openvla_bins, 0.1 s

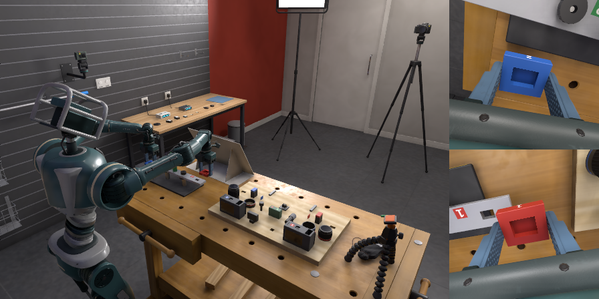R -101 121 1744, 1 92 40, 81 23 -54, 55. L -429 78 1886, 0 92 40, 80 24 -54, 55. Base. Camera 969, -1 -92 -40

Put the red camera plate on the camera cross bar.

128 128 128 128 128 128 105 128 128 128 128 128 128 106 128 139 127
